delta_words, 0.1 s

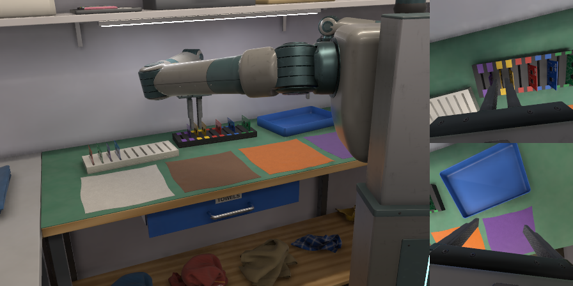R 416 375 1532, 0 100 0, 100 0 -4, 128. L -93 471 1505, 0 100 0, 95 0 31, 20. Base. Camera 534, -1 34 94, 100 4 0

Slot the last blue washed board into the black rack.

R right 0 tipaway 0 L up 18
